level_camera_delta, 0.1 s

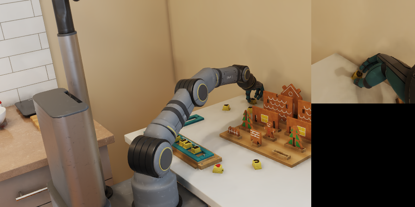R 340 592 1532, -5 93 37, 86 -15 48, 28, tips 12 19 105, 18 60 105, 3 60 105. Base. Camera 618, -4 35 94, 99 12 0

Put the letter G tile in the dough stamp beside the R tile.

R499508504500500500486t500506500i500492500m500492500
